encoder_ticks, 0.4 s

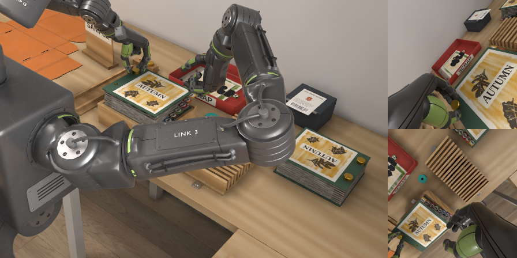R joints 119 57 -100 102 127 -83 133, 433 -157 1021, -6 89 -46, 3 -46 -89, 21, tips 15 29 124, 24 64 125, 6 65 125, -10 40 66, -21 39 60. L joints 105 38 -99 110 70 -64 60, 504 75 914, 0 -1 -100, -94 34 -1, 18, tips 14 -30 125, 24 -63 126, 6 -62 126, -10 -40 66, -21 -39 60. Torso joints 302. Base. Camera -381 -716 1632, 66 43 -62, 59 -80 7
3397,2691,906,3207,3493,1106,3556,21,15,29,124,24,64,125,6,65,125,-10,40,66,-21,39,60,3241,2477,924,3301,2839,1316,2728,18,14,-30,125,24,-63,126,6,-62,126,-10,-40,66,-21,-39,60,302,0,0,2048

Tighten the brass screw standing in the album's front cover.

3397,2691,906,3207,3493,1106,3556,20,15,29,124,24,64,125,7,65,125,-10,40,65,-21,39,60,3238,2478,922,3302,2836,1318,2728,0,18,-59,113,21,-47,120,5,-47,119,-10,-40,63,-21,-39,56,302,0,0,2048
